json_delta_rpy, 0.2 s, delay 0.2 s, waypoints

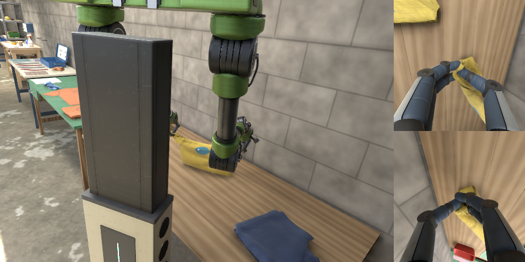R 646 -218 222, 33 0 -94, -88 37 -31, 0, tips 0 -4 141, 12 0 143, -12 8 145. L 645 220 222, 33 0 -94, 82 -50 29, 0, tips 0 5 142, 12 -5 144, -12 -5 144. Base. Camera -633 -384 850, 87 31 -39, 36 -93 7

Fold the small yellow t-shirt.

{"right": {"position": {"x": -40.6, "y": -0.3, "z": -32.2}, "thumb": {"thumb_x": 0.0, "thumb_y": 18.3, "thumb_z": -11.1}, "index": {"index_x": 0.0, "index_y": -12.0, "index_z": -6.5}, "middle": {"middle_x": 0.0, "middle_y": -19.6, "middle_z": -9.7}}, "left": {"position": {"x": -41.1, "y": 1.5, "z": -32.7}, "thumb": {"thumb_x": 0.0, "thumb_y": -18.1, "thumb_z": -10.7}, "index": {"index_x": 0.0, "index_y": 16.0, "index_z": -8.0}, "middle": {"middle_x": 0.0, "middle_y": 14.5, "middle_z": -7.3}}, "base": {"forward": 0.1, "left": 0.1, "turn_left": 0.0}}
